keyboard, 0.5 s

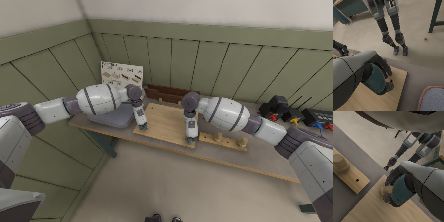R 151 631 377, 3 96 28, -3 28 -96, 29, tips 22 36 153, 34 80 154, 9 90 155. L -184 640 462, -16 96 25, -53 -29 80, 21, tips 21 -38 153, 33 -79 155, 9 -79 154. Base. Head 5 47. Camera 1529, 0 74 68, 100 0 0

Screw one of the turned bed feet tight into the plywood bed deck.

R> a1 f1 w1 e63 x14 thumb -1 -20 7 index 1 8 2 middle 0 14 4 L> a1 e63 z9 thumb 0 6 0 index 0 -5 0 middle 0 -5 0
